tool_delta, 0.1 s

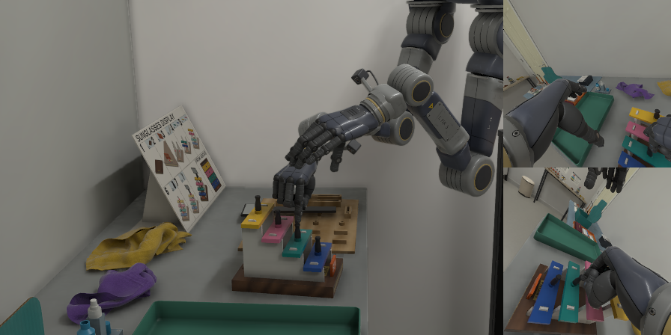R 78 494 1419, -14 95 -29, -41 -32 -85, 0, tips 21 44 81, 17 47 124, 6 43 75, -10 40 66, -22 39 60. L 106 337 1290, -48 87 10, 74 34 58, 96, tips 15 12 123, 21 -106 124, 4 -106 125, -13 -107 122, -28 -104 102. Base. Camera 1438, -1 26 97, 100 4 0

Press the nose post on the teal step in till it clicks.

R501491515504501500500t500500500i499503501m500500500r500500501l500500500 L500498501500500500500 B500500500
